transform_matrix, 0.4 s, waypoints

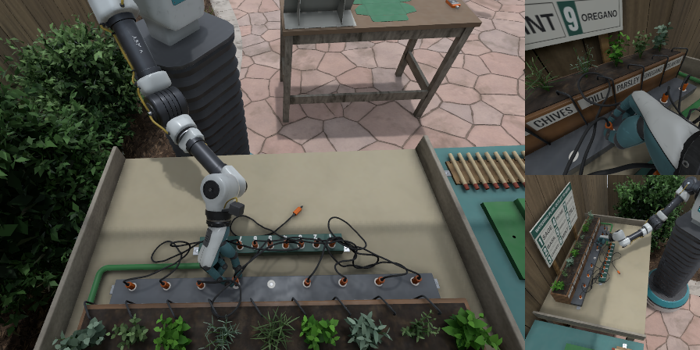R 637 -462 76, 67 -7 -74, -10 -99 0, 4, tips 14 33 125, 17 58 126, 6 45 64, -10 43 57, -21 42 52. Base. Camera 818 -522 758, -39 41 -83, 77 64 -4
matrix: 0.740 -0.102 0.665 0.637 -0.079 -0.995 -0.066 -0.462 0.668 -0.003 -0.744 0.076; gripper: 0.004; thumb: 0.014 0.033 0.125; index: 0.017 0.058 0.126; middle: 0.006 0.045 0.064; ring: -0.010 0.043 0.057; little: -0.021 0.042 0.052
base: 0.000 0.000 0.000

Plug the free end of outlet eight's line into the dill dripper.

matrix: 0.745 -0.102 0.659 0.637 -0.083 -0.995 -0.061 -0.465 0.662 -0.009 -0.750 0.071; gripper: 0.000; thumb: 0.016 0.041 0.122; index: 0.018 0.049 0.123; ring: -0.010 0.043 0.056; little: -0.021 0.042 0.051
